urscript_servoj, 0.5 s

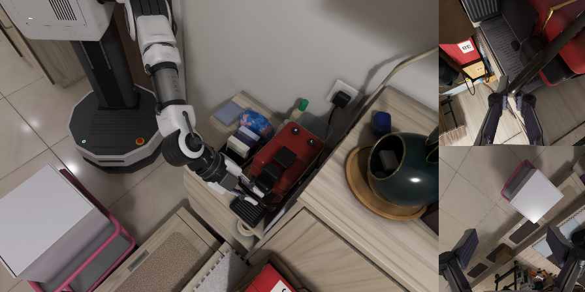R joints 157 0 74 0 -83 0, 564 -247 423, 0 0 -100, 0 100 0, 96. L joints 112 19 42 -65 -51 49, 761 617 199, 25 75 -62, -62 61 49, 9. Torso joints 560. Camera 980 486 794, -51 8 -86, 4 100 6
servoj([2.7410, -0.0007, 1.2923, -0.0001, -1.4456, 0.0005]) # right
rq_move(0) # right
servoj([1.9514, 0.3324, 0.7320, -1.1375, -0.8876, 0.8613]) # left
rq_move(230) # left
set_torso([0.560])

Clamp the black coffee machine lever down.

servoj([2.7391, 0.0005, 1.2899, -0.0003, -1.4473, 0.0000]) # right
servoj([1.8669, 0.3055, 0.6670, -1.1588, -0.9205, 0.8466]) # left
rq_move(254) # left
